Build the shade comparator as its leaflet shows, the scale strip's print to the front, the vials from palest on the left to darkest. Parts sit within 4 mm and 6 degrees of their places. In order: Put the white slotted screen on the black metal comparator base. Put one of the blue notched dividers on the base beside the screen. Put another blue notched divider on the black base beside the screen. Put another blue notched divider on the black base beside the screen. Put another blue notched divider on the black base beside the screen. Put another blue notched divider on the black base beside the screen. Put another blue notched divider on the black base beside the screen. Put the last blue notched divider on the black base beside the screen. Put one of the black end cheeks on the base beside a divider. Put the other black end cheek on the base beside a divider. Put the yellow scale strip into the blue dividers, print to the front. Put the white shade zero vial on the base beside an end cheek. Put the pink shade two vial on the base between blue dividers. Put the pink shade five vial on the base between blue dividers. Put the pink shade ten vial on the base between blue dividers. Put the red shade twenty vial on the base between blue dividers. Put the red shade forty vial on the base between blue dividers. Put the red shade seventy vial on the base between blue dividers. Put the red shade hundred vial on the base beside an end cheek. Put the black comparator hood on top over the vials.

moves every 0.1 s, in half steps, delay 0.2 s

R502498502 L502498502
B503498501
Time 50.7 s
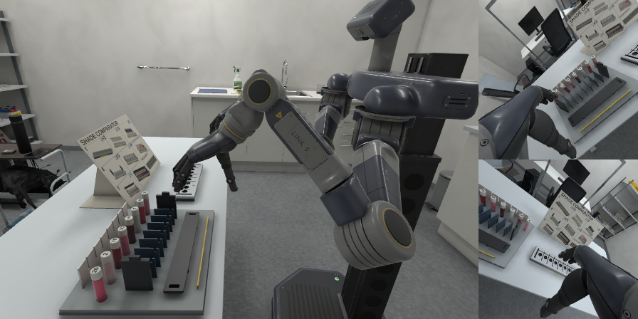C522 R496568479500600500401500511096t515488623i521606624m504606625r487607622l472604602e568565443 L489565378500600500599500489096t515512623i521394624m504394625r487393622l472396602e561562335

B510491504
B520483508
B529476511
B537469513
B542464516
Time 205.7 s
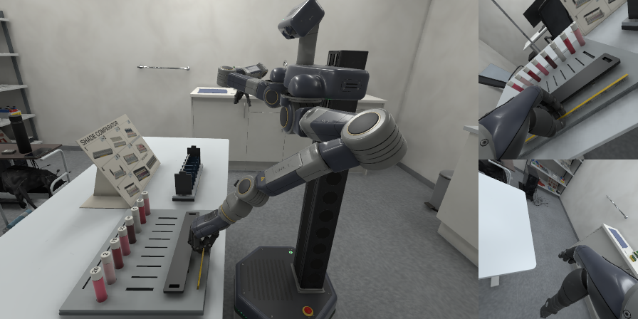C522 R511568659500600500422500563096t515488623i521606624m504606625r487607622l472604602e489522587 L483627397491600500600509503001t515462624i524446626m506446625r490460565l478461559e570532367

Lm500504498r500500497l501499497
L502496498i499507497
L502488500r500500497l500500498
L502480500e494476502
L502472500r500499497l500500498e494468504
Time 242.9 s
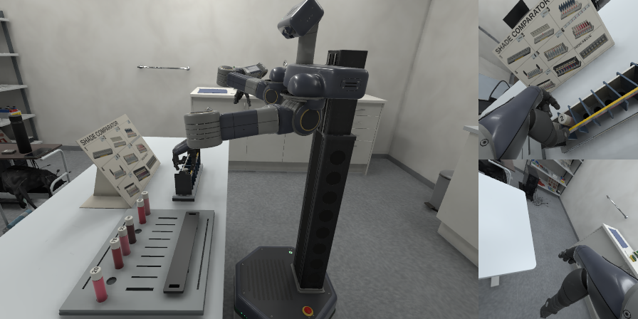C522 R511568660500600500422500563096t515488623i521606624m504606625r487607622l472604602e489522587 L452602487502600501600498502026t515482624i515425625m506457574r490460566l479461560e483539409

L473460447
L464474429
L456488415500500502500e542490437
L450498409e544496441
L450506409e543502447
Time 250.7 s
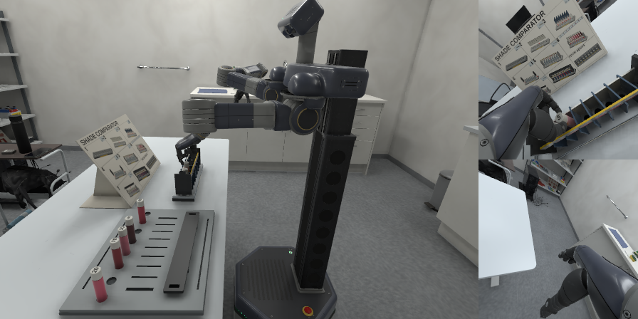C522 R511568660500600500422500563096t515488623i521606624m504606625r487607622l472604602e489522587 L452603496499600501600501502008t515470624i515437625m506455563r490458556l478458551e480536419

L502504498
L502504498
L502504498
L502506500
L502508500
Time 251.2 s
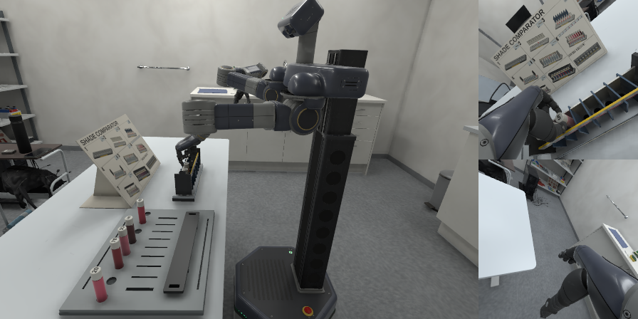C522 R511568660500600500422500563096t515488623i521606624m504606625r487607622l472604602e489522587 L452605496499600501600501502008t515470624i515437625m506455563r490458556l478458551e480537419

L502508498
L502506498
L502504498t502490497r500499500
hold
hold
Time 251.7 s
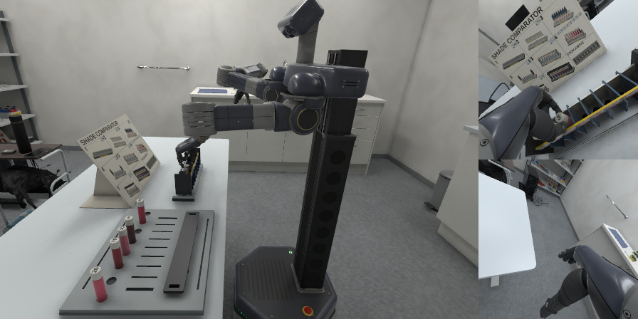C522 R511568660500600500422500563096t515488623i521606624m504606625r487607622l472604602e489522587 L452607496499600501600501502008t515469624i515437625m506455563r490458556l478458551e480538419

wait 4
L502500498
hold
hold
Lt500495499i501505499
Lt500500501i500501500
Lt500502500i500498500
Lt500502500i500497500
Lt500503499i500496500
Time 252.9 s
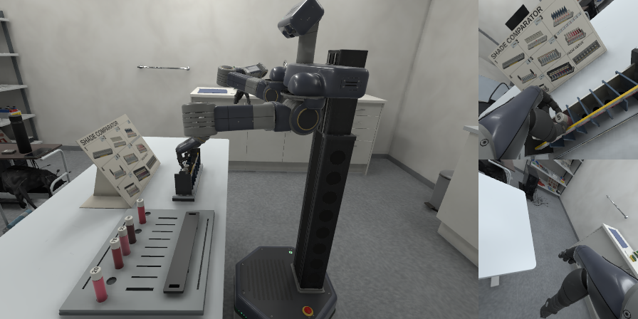C522 R511568660500600500422500563096t515488623i521606624m504606625r487607622l472604602e489522587 L452607496499600501600501502010t515471625i515437625m506455563r490457556l478458551e480538419

Lt500508500i500492500m500500502r500501502l500501501
Lt500512500i500491500m500501505r500500504l501503503
Lt500508500m500500506r500501504l501502505
Lm500500506
Lm500500506r500503504l500500502
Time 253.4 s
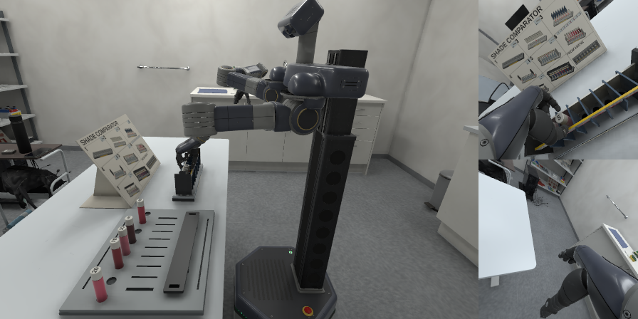C522 R511568660500600500422500563096t515488623i521606624m504606625r487607622l472604602e489522587 L452607496499600501600501502024t515480624i515427625m506456567r490457559l478461553e480538419

Lr500502505l500499503
Ll500500504
L502490498m500500501l500500503
L502474498r500500501
Re498502498 L500462490t500499500e502476492
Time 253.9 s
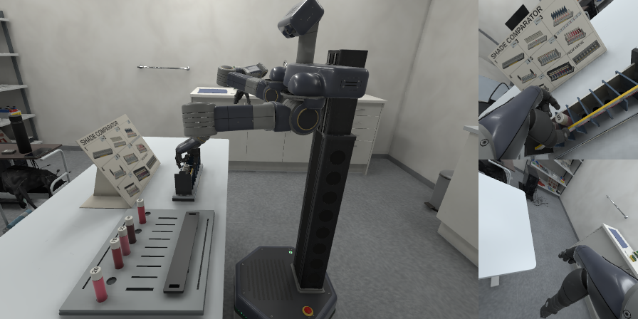C522 R511568660500600500422500563096t515488623i521606624m504606625r487607622l472604602e489522587 L452607496499600501600501502027t515482624i515425625m506456573r490460565l478461559e480538419

L497456478l501500500e509470478
Re500500498 L491458458e513474458
L486466434e526478437
L480474413500500500500e536482423
L479486399e548488413
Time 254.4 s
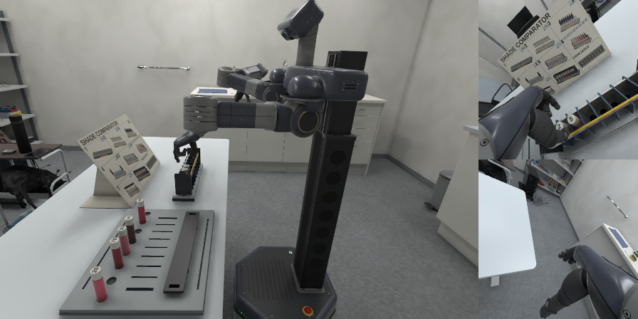C522 R511568660500600500422500563096t515488623i521606624m504606625r487607622l472604602e489521587 L450597490499600501600501502026t515482624i515425625m506456574r490460566l479461559e483531410

L477490395e556490415
L477494393e562490422
L477496393e566494428
L477500393e566498438
L477502393e565500446
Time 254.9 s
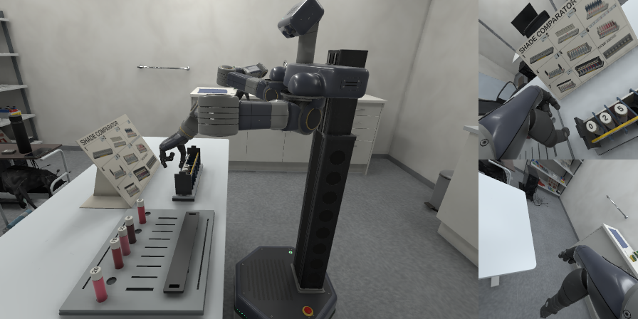C522 R511568660500600500422500563096t515488623i521606624m504606625r487607622l472604602e489522587 L444594462499600501600501502026t515482624i515425625m506456574r490460566l479461559e500528386

L477504393498500500500e563504452
L477506393e557502464
L475508395e555502467
L475508395e551508471
L477508395e541510479
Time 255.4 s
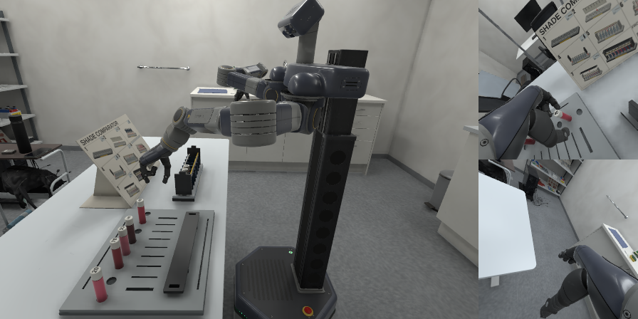C522 R511568659500600500422500563096t515488623i521606624m504606625r487607622l472604602e489522587 L437595432499600500600501502026t515482624i515425625m506456574r490460566l479461559e518528374

L479512395e532512485
L479514397e524520489
L480516409500500500500e516520492
L484518424
L487518446
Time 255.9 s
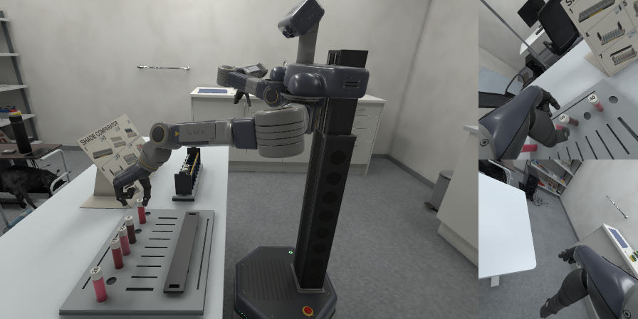C522 R511568659500600500422500563096t515488623i521606624m504606625r487607622l472604602e489522587 L431598404500600500600500502026t515482624i515425625m506456574r490460566l479461559e527532369

L493518466
L498516484
hold
hold
hold
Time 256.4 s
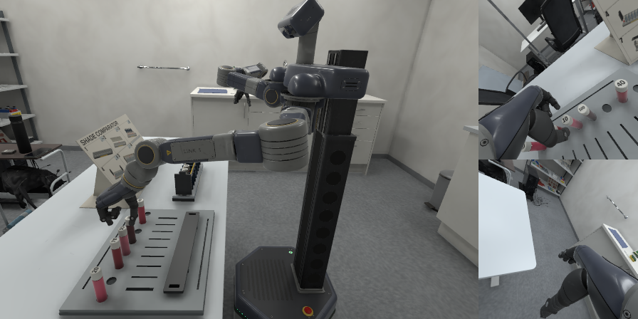C522 R511568659500600500422500563096t515488623i521606624m504606625r487607622l472604602e489522587 L428603393500600500600500502026t515482624i515425625m506456574r490460566l479461559e528536369

hold
hold
L502498502
hold
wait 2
L500512500500498500500t500496500i500505500
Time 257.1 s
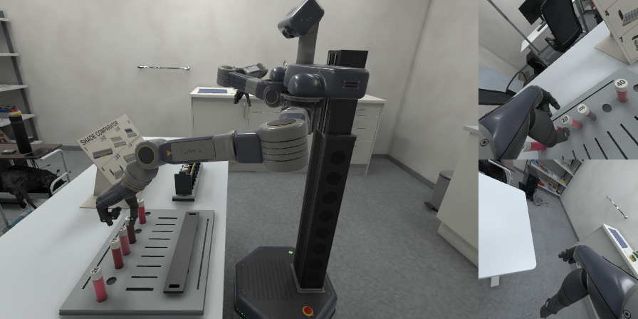C522 R511568659500600500422500563096t515488623i521606624m504606625r487607622l472604602e489522587 L428603393500600500600500502026t515482624i515425625m506456574r490460566l479461559e528536369

L500524500
L502524500t500496500i500505500
L502518500t500497500i500505500
L502512500t500497500i500505500
Lt500497500i500505500
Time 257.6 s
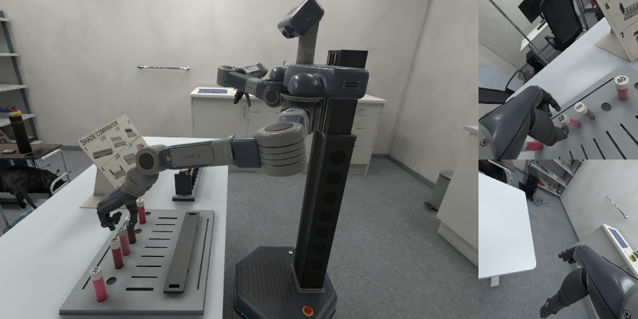C522 R511568659500600500422500563096t515488623i521606624m504606625r487607622l472604602e489522587 L428608393500600500600500503019t516477624i515431626m506456574r490460566l479461559e527539369

Lt500497500i500505500
Lt499496500i500505500
Li500506500
Lt499496500i500506500
Lt500499500i500503499
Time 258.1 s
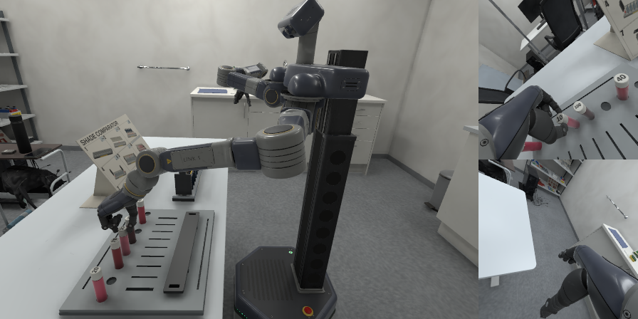C522 R511568659500600500422500563096t515488623i521606624m504606625r487607622l472604602e489522587 L428609393500600500600500503011t515473624i516438626m506456574r490460566l479461559e527540369

Lt501494499i501506498m500500499r500500499l500500499
Lt502489497i502510496m500500497r500500497l500500497
Lt501489497i501509497l501500497
Lt501488497i502510497m500500497r500500497
Lm500500497r500500497l501499498
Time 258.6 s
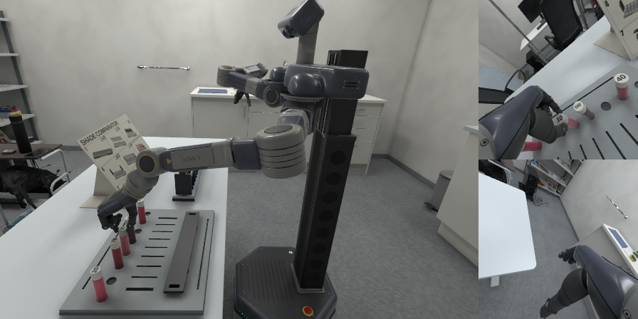C522 R511568659500600500422500563096t515488623i521606624m504606625r487607622l472604602e489522587 L428609393500600500600500503009t515472624i516440625m506456572r490460563l479461557e527540369

L502496500m500500497l500500498e494488502
L502484500i501511497m500500497r500500497l500500498e498482500
L502468500t501490498m500500497r500499497l500500498e500484500
L502450500
L502432502m500500497r500499498l500499498
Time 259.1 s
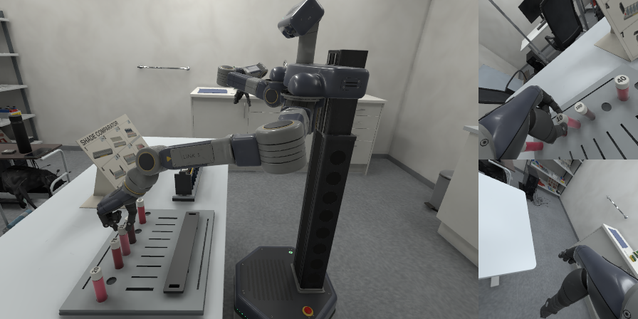C522 R511568659500600500422500563096t515488623i521606624m504606625r487607622l472604602e489522587 L428606393500600500600500503009t515472624i516440626m506456567r490460559l479460554e527537369

L506418508
L506406518e502450504
L509408532t501489497m500499498r500499499l500499499e500442508
L513418550e494464508
L516434568e486488508
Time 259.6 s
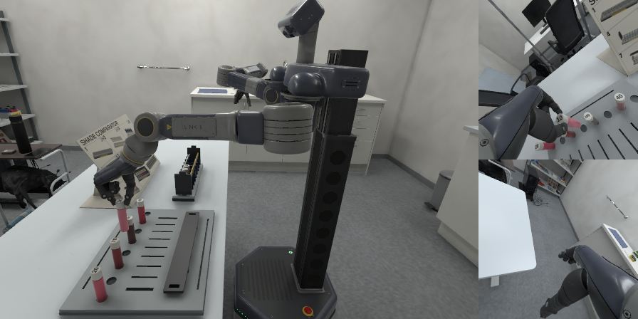C522 R511568659500600500422500563096t515488623i521606624m504606625r487607622l472604602e489522587 L429583397499600500600501503009t515472624i516440626m507456564r490459557l478459552e529525370

L520450581r499499499e478504507
L522466591e468516509
L521478597e458514515
L523488599e453504521
L525494599e445512527
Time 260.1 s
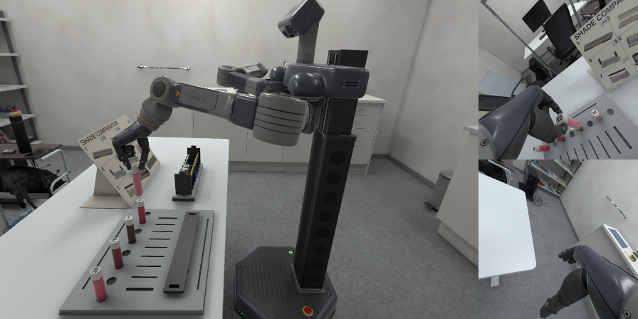C522 R511568659500600500422500563096t515488623i521606624m504606625r487607622l472604602e489522587 L434571421500600500600500503009t515472624i516440626m507455563r490458556l478458551e522525372

L525498599e441508532
L523500601
L523504599
L523506599e439486552
L525508599e438486558
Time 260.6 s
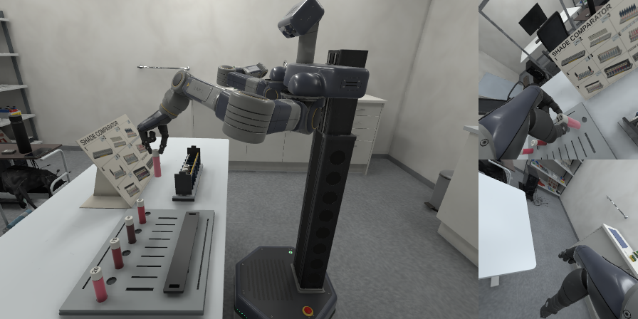C522 R511568660500600500422500563096t515488623i521606624m504606625r487607622l472604602e489522587 L440570449500600500600500503009t515472624i516440626m507455563r490458556l478458551e507525381

L525510599e438490566
L525512599e440494572
L523512599502500498500e444498577
L523516597e448500585
L523518595e454504589
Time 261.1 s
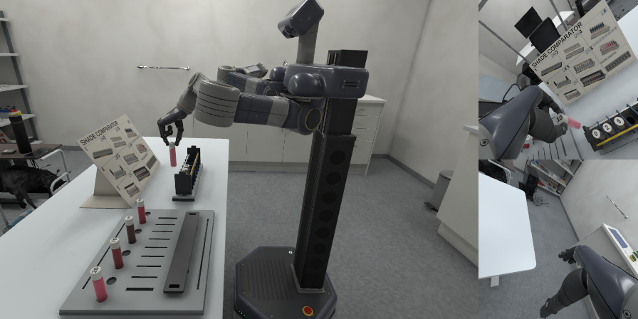C522 R511568660500600500422500563096t515488623i521606624m504606625r487607622l472604602e489522587 L446574477500600500600500503009t515472624i516440626m507455563r490458556l478458551e490522400

L524522593e460508589
L524526587e468512587
L518530569
L513534548
L507530526
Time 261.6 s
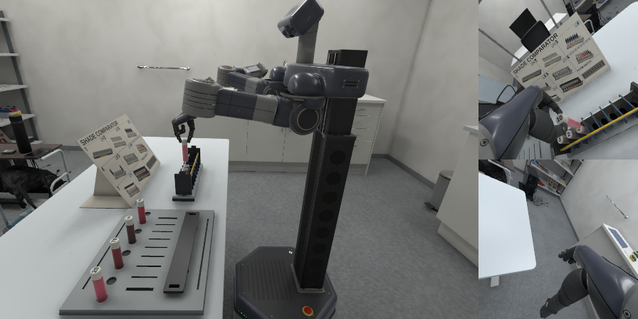C522 R511568660500600500422500563096t515488623i521606624m504606625r487607622l472604602e489522587 L451581502501600500600499503009t515472624i516440626m507455563r490458556l478458551e480525423

L506526508
L504514500
hold
hold
hold
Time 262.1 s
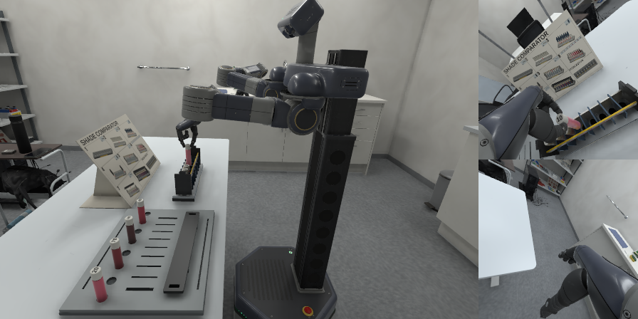C522 R511568660500600500422500563096t515488623i521606624m504606625r487607622l472604602e489522587 L452587506501600501600499503009t515472624i516440626m507455563r490458556l478458551e478528427

hold
L502498496
L500498494
hold
L502498498
hold
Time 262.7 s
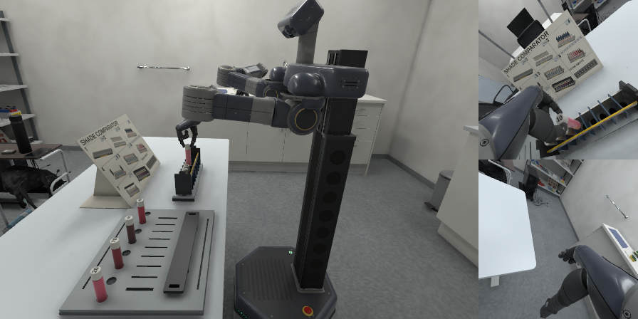C522 R511568660500600500422500563096t515488623i521606624m504606625r487607622l472604602e489522587 L452586505501600501600499503009t515472624i516440626m507455563r490458556l478458551e478528427

hold
L502510498
L500524498
L500538498500500502500e498514504
L502546498e498516508
L502548498
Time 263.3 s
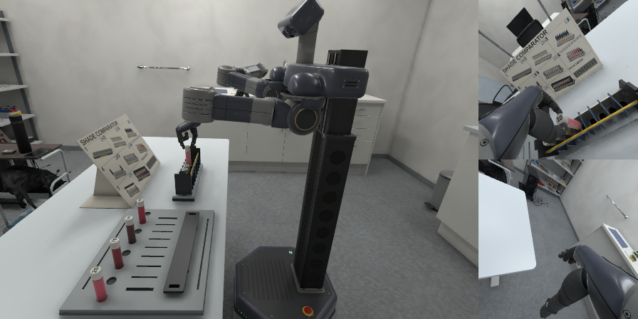C522 R511568660500600500422500563096t515488623i521606624m504606625r487607622l472604602e489522587 L451590505500600500600500503009t515472624i516440626m507455563r490458556l478458551e478531427

L502546498
L502534498
L502522498
L502512498
hold
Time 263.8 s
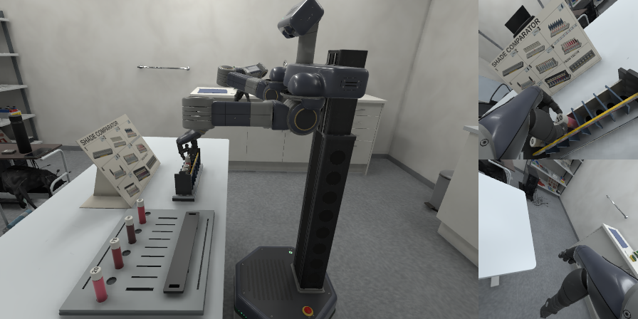C522 R511568660500600500422500563096t515488623i521606624m504606625r487607622l472604602e489522587 L451602505500600500600500503009t515472624i516440626m507455563r490458556l478458551e478537428

hold
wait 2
L502500498
L502504498
L502506498
L502504498
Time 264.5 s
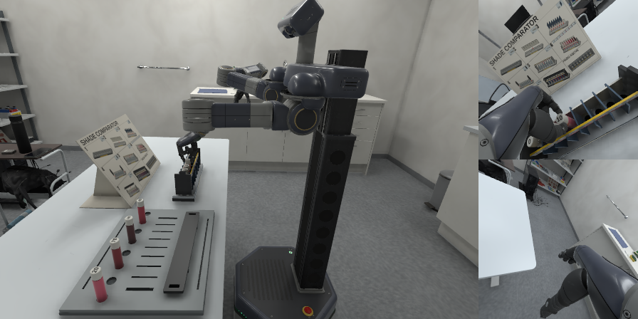C522 R511568660500600500422500563096t515488623i521606624m504606625r487607622l472604602e489522587 L451604505500600500600500503009t515472624i516440626m507455563r490458556l478458551e478537428

L502504498
L502506498
L502508500
L502508500
L502506498e500500506
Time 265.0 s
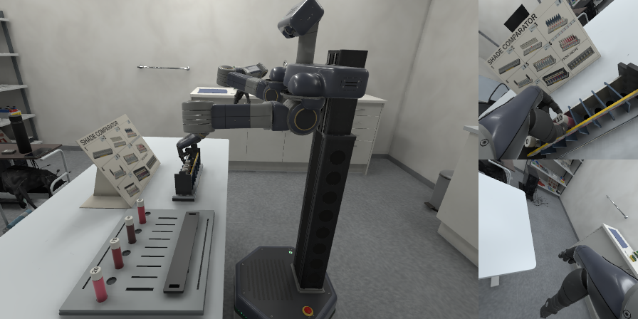C522 R511568660500600500422500563096t515488623i521606624m504606625r487607622l472604602e489522587 L451606505500600500600500503009t515472624i516440626m507455563r490458556l478458551e478539428

L502504498e500498504
Le500500504
hold
L502498498
hold
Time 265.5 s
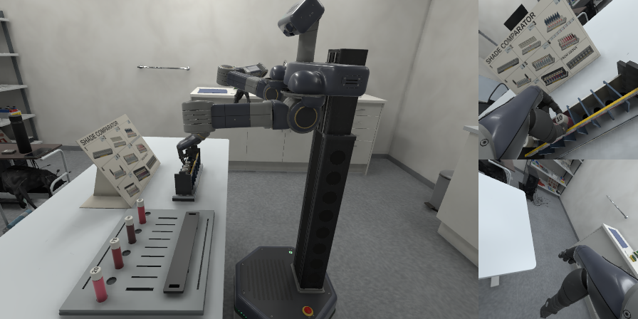C522 R511568660500600500422500563096t515488623i521606624m504606625r487607622l472604602e489521587 L451607505500600500600500503009t515472624i516440626m507455563r490458556l478458551e478538429

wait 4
Lt501494499i501506498
Lt500499500i500501500
Lt500501500i500499500
Lt500502500i500497500
Lt500504500i499496500
Lt500507500i499490500m500500502r500501502l500500501
Lt500510500i499487500m500502504r500501504
Lt500505500i500490499m500501508l501502505
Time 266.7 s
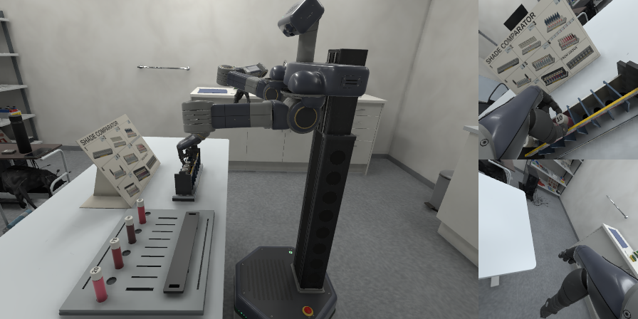C522 R511568660500600500422500563096t515488623i521606624m504606625r487607622l472604602e489521587 L451607505500600500600500503015t515476625i515436626m507455563r490458556l478458551e478538429

Lr500501506l501501503
Li500499500m500500506l501502505
Lm500500504r500501505l500501504
Lr500500502
Lr500500502
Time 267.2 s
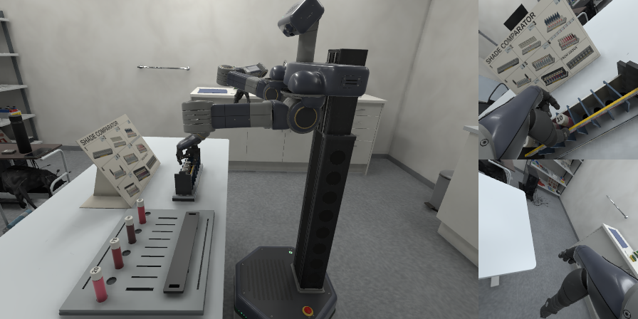C522 R511568660500600500422500563096t515488623i521606624m504606625r487607622l472604602e489521587 L451607505500600500600500503027t515482625i515424626m507456572r490460564l479461557e478538429

Ll501500501
L502492498
L502478498
L500466492
L499460480
L497462462
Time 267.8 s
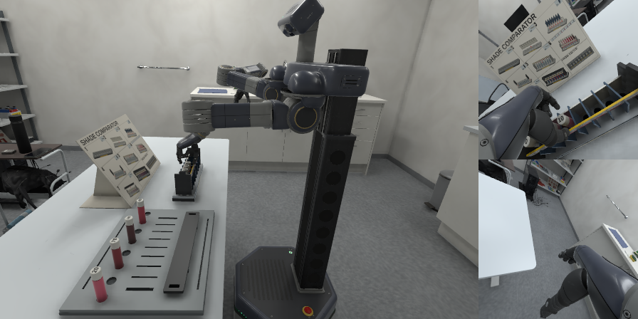C522 R511568660500600500422500563096t515488623i521606624m504606625r487607622l472604602e489521587 L451604505500600500600500503026t515482625i515424626m507456574r490460566l479461559e478537428

L492468438e516474440
L488476416e524476421
L487482404e535482407
L487486398e542486409
L487492396e550494409
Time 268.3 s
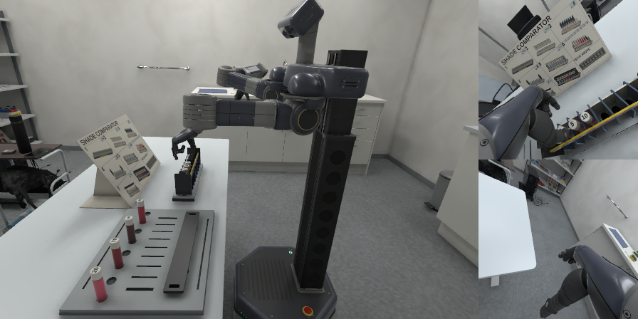C522 R511568660500600500422500563096t515488623i521606624m504606625r487607622l472604602e489521587 L449595489500600501600500503026t515482625i515424626m507456574r490460566l479461559e484530409

L485492396e558496412
L485496396e564496418
L485498396e568494426
L485500394e570494436
L485500394e569494446
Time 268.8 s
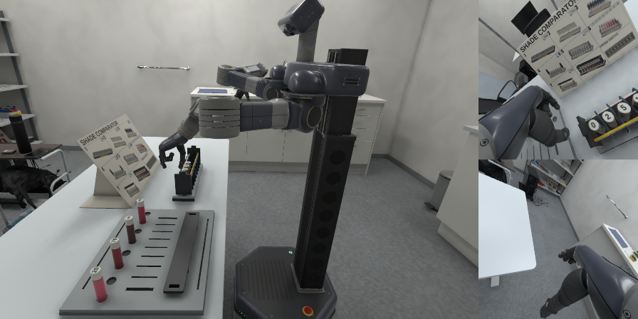C522 R511568660500600500422500563096t515488623i521606624m504606625r487607622l472604602e489521587 L445593461500600501600500503026t515482625i515424626m507456574r490460566l479461559e501529385

L485502396e567498454
L485502396e565502460
L487502396e563502466
L487504396500500500500e557502474
L485506396e553504477
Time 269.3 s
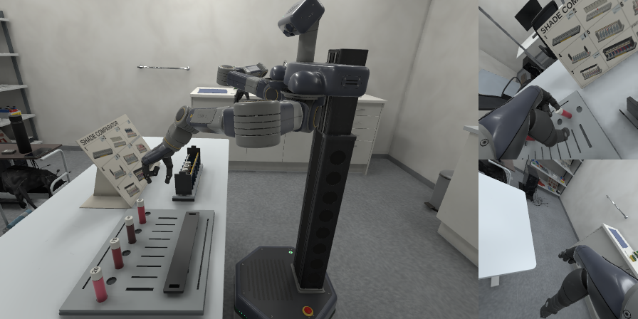C522 R511568660500600500422500563096t515488623i521606624m504606625r487607622l472604602e489521587 L440594431500600500600500503026t515482625i515424626m507456574r490460566l479461559e520528372

L485504396e540506485
L485504396e536508487
L485506396e532512489
L487508396
L487508398
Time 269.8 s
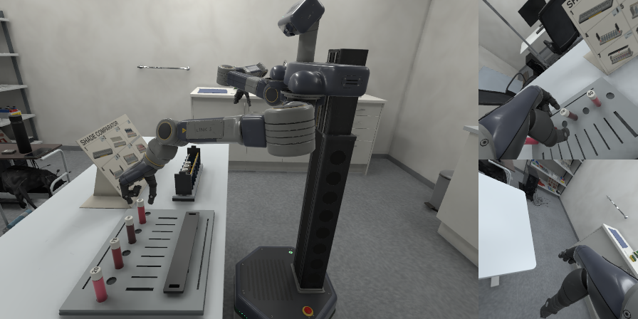C522 R511568659500600500422500563096t515488623i521606624m504606625r487607622l472604602e489521587 L436596402500600501600500503026t515482625i515424626m507456574r490460566l479461559e532530368

L485508398
L485510398e496524500
L487512402
L488514412
L490516426
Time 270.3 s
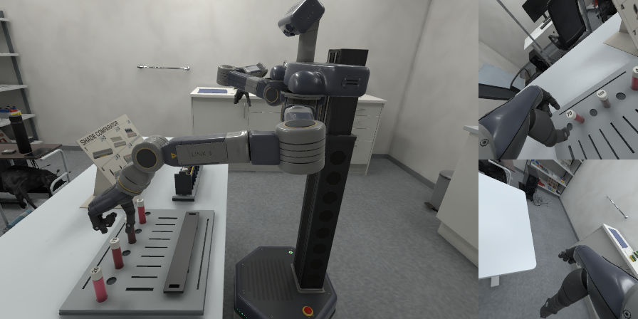C522 R511568659500600500422500563096t515488623i521606624m504606625r487607622l472604602e489521587 L431598373500600501600500503026t515482625i515424626m507456574r490460566l479461559e535538367

L494516444
L497516466
L498512482498500500500
hold
L502500498
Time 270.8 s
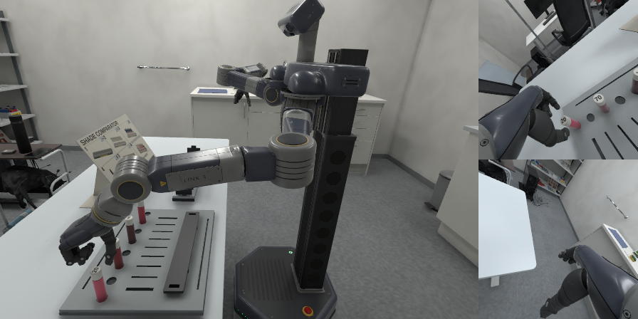C522 R511568659500600500422500563096t515488623i521606624m504606625r487607622l472604602e489521587 L429603357500600501600500503026t515482625i515424626m507456574r490460566l479461559e531544368

hold
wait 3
L502498504
hold
hold
hold
